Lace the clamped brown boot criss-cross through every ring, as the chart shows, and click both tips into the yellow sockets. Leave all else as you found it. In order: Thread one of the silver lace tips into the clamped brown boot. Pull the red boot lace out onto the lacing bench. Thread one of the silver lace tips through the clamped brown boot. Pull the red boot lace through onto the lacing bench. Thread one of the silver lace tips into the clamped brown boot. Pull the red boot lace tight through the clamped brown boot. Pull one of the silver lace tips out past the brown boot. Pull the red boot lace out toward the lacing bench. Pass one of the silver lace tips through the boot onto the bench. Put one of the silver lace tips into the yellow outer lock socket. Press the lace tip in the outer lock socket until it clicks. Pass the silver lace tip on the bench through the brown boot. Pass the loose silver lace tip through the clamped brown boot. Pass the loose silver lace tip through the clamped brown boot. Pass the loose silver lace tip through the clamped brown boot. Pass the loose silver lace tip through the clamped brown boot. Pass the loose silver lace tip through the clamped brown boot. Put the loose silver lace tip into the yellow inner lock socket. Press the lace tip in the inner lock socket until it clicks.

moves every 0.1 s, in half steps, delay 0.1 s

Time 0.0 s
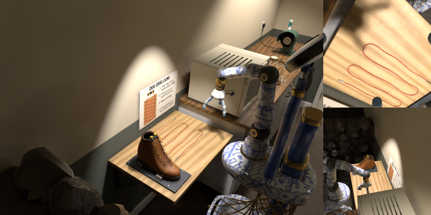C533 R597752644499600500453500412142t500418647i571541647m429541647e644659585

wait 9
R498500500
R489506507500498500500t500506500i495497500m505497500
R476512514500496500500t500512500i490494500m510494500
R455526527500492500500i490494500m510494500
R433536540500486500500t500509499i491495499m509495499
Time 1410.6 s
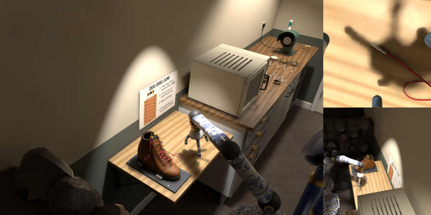C533 R566791593517598511419520444141t500422647i569540647m433539647e592728513

Rt500497500
hold
hold
hold
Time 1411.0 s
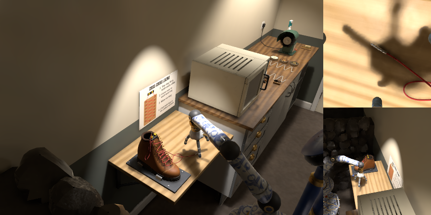C533 R566791593517598511419520444142t500418647i571541646m429541647e592728513

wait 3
Rt500505500i495497501m504498500
Rt500511500i490494501m509495500
Rt500511499i489494500m510494499
Rt500510499i491495499m509495499
Rt500507499i492495499m509495499
Rt500506500i491494500m511494500
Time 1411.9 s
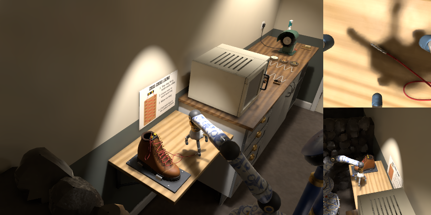C533 R566791593517598511419520444123t500430647i560535647m440535647e592728513

Rt500505500i490494500m511494500
Rt500506500i489494500m511493500
Rt500507500i490494500m511494500
Rt500508500i490494500m511494499
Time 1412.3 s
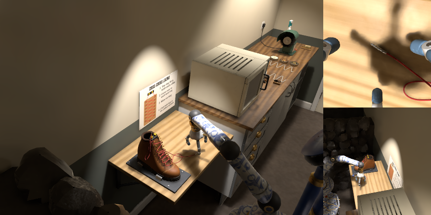C533 R566791593517598511419520444101t500437646i549528647m452528646e592728513

Rt500509500i489494496m511494495
Rt500509500i489494492m510494491
Rt500509500i489494489m511493488
Rt500509499i490494489m510494490
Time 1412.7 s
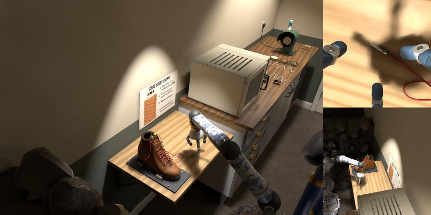C533 R566791593517598511419520444073t500447646i536521643m465520642e592728513

Rt500512494i490494493m510494495
Rt500512491i491495497m509495498
Rt500512488i491495499m510494500
Rt500512491m505497499
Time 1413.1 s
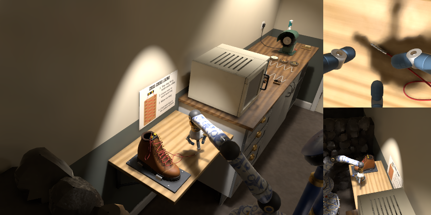C533 R566791593517598511419520444046t500461642i524514633m477513633e592728513

Rt500509495i495497500m505497500
Rt500507498i496497500m503498500
Rt500505500i497498500
Rt500505500
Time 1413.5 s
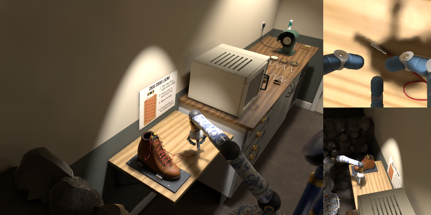C533 R566791593517598511419520444028t500473633i517510633m484509633e592728513

Rt500507500
hold
Rt500502500i499500500
Rt500501499i496498498m504498498
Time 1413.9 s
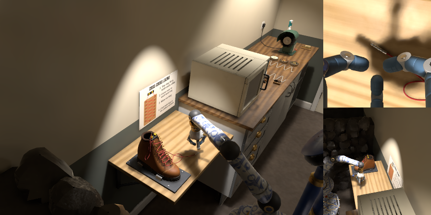C533 R566791593517598511419520444020t500480633i515508633m485509633e592728513

Rt500501500i499500500m501500500
Rt500502499i497499498m503499498
Rt500502500i502501500m498501500
hold
Ri502501501m498501501
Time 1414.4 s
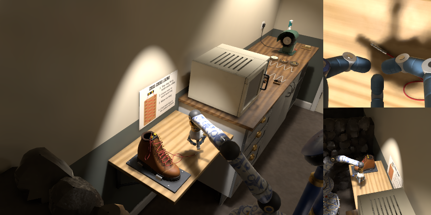C533 R566791593517598511419520444016t500482632i513508631m487508632e592728513

Rt500489505
Rt500485508
Rt500485507
Rt500484506
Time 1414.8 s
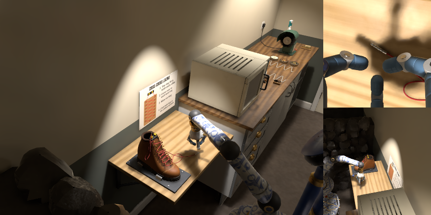C533 R566791593517598511419520444024t500475637i515509632m485509632e592728513

Rt500484504
Rt500483504
Rt500483502
Rt500482501
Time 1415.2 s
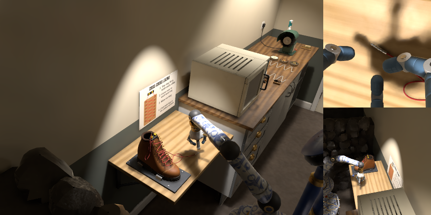C533 R566791593517598511419520444037t500455643i515509632m485509632e592728513

Rt500482500
Rt500482499
Rt500482497
Rt500482496
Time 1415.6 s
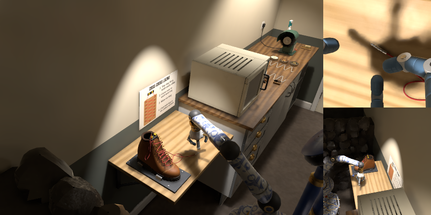C533 R566791593517598511419520444051t500433644i515509632m485509632e592728513

Rt500482495
R500504500t500482493
R500516500t500484493
R500530500t500488494
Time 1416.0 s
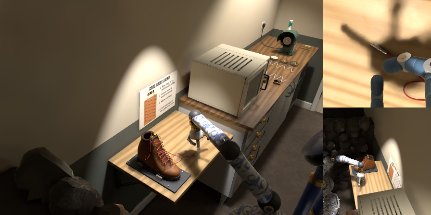C533 R566791593517598511419520444066t500411639i515509632m485509632e592728513

R502544500t500491496
R500546500t500493496
R500540500t500493496e486512495
R500526500t500494496
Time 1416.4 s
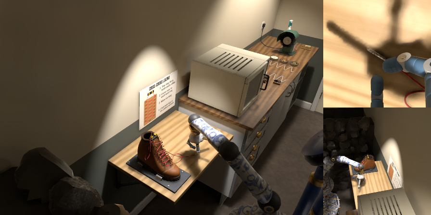C533 R566799593517598511419521444075t500398632i515509632m485509632e590729513

R500512500502500501500t500493496
hold
Rt500497498
Rt500499499
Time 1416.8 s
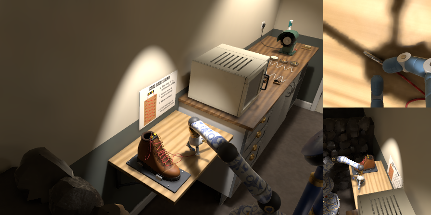C533 R566802593517598512419521445081t500389627i515509632m485509632e589730512

R500504500
R502514500
R502522500500500498500
R500524500
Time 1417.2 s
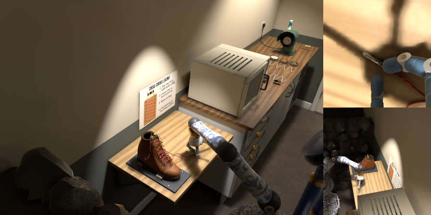C533 R567804593517598512419521445081t500388626i515509632m485509632e589730512

R500518500
R500508500
hold
R500500500
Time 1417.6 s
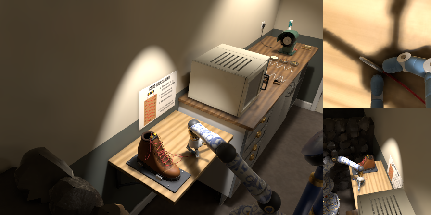C533 R567807593517598512419521445081t500388626i515509632m485509632e588731513

hold
R500500500
R500502500
hold
R500504500
hold
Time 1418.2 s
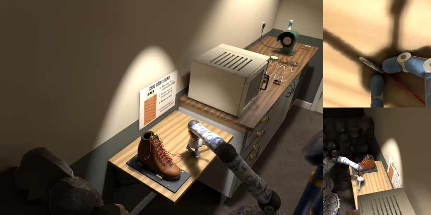C533 R567808593517598512419521445081t500388626i515509632m485509632e588732513

R500504500
hold
R500504500
R500500500
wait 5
R502502500t500529519i497498500m503498500
Rt500535520i496498500m504498500
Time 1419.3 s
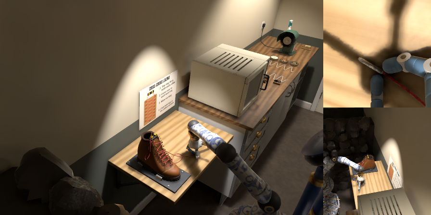C533 R567808593517598512419521445081t500388626i515508632m485508632e588732513

hold
Rt500518505i496498500m504498500
Rt500513502i496498501m504498501
Rt500510501
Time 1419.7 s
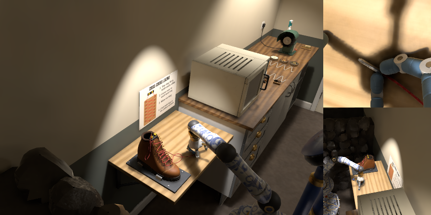C533 R567809593517598512419521445052t500423646i511506632m489506632e588732513

Rt500506500i496498500m504498500
Rt500501500i501500500m500501500
Rt500499500
R502502501t500498500
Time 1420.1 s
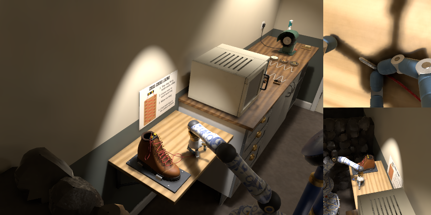C533 R567808593517598512419521445043t500432647i509505633m491504633e588732513

Rt500494500i499500499m501500499
Rt500499501i495497497m505497497
R500502500t500507503i490495494m509495494
Rt500516502i487493490m513493490
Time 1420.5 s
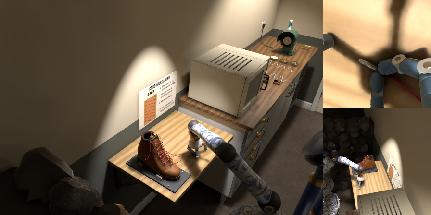C533 R567809593517598512419521445046t500427647i509505632m491505632e588732513

Rt500513502
Rt500510501m512496491
Ri488498492
Rt500496500m512498492
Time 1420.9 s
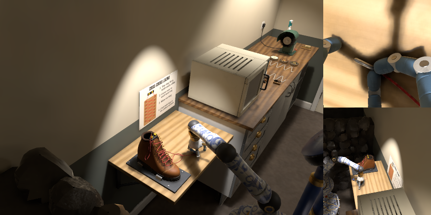C533 R567808593518598512419522445037t500437649i509499631m492500631e588732513

Rt500486496i492499496m508499496
hold
Rt500486495
Rt500486494i492499495m508499495
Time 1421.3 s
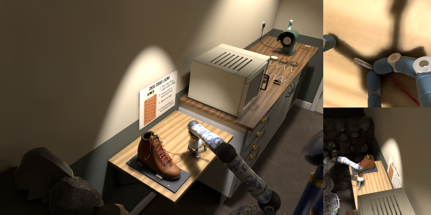C533 R567809593518598512420522445044t500427647i509499631m492500631e588732513

Rt500486494
Rt500486493i494499496m506499496
Rt500489494
Rt500491495
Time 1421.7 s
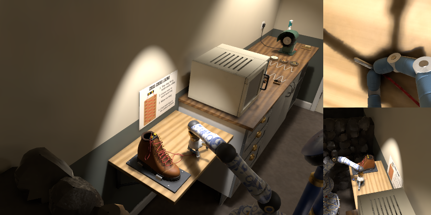C533 R567809593517598512419521445055t500411640i509499631m492500631e588732513

hold
hold
R500494500
R500488500
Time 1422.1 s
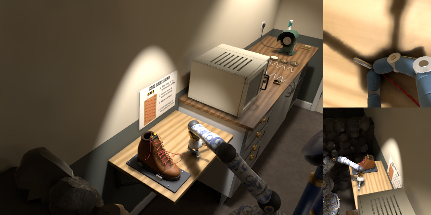C533 R567809593517598512419521445061t500402635i509499631m492499631e588732513

R500482500
R500476500
R500466500
R502458500
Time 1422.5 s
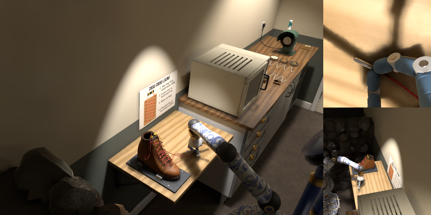C533 R567805593517598512419521445061t500402635i509499631m492499631e589731513

R502462500
R500472500
hold
R500496500
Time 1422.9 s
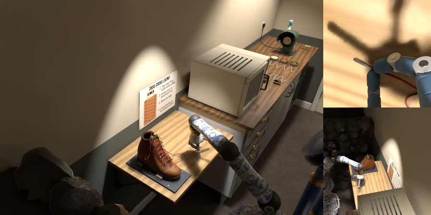C533 R567798593517598512419521445061t500402635i509499631m492499631e591729512

hold
hold
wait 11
R502488508502500501500
R502476516505496503500
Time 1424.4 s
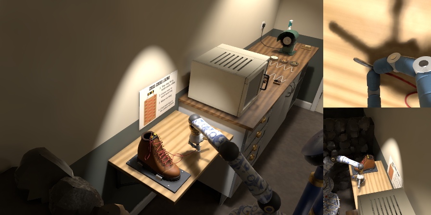C533 R567798593517598512419521445061t500402635i509499631m492499631e591729513

R505456530510492506500
R505440540514488507500
R505428546516486509500e520484506
R505428548517486510500e520486508
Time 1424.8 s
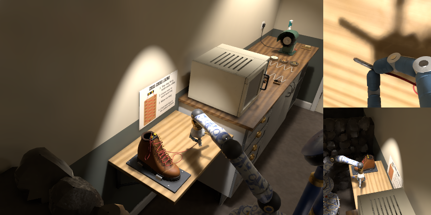C533 R568787600512597520422522441061t500402635i509499631m492499631e594726514

R507426550519486510500
R507424550518486508500
R505424550520486508500
R503424549521486510500
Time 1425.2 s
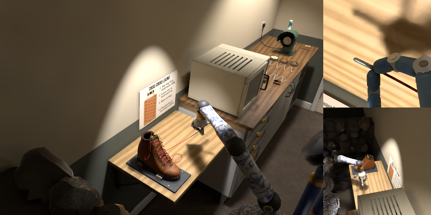C533 R568772611503594533427525436061t500402635i509499631m492499631e598723516

R504422544523484509500
R504422542525484511500
R501420539527484510500
R498418537527484512500
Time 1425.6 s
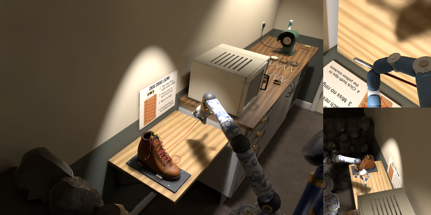C533 R569756620492587548432531433061t500402635i509499631m492499631e604721518

R496418534529484512500e519484492
R498418533531484511500
R495418532531484511500
R498416533531486511500
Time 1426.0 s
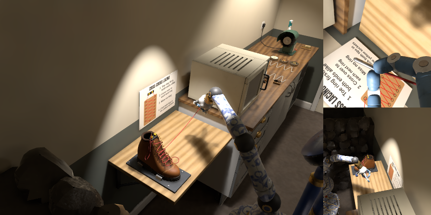C533 R568738628480575563437540433061t500402635i509499631m492499631e608717517

R498418533533486509500
R497418531533486509500
R497418530534486513500
R496416528535486517500
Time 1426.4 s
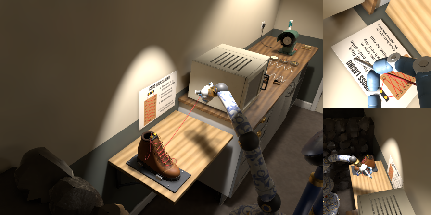C533 R567720635468557575441550437061t500402635i509499631m492499631e613715517

R498416525538484520500
R499416523538484524500
R498414519537484528500
R499418515537484528500
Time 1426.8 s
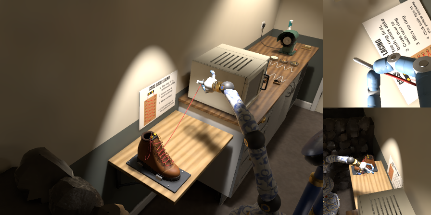C533 R566702640453531583439556444061t500402635i509499631m492499631e619712517

R500438510530488522500e529492501
R501460506520492516500
R497474505513494513500e522496507
R500480508511494512500e539496518
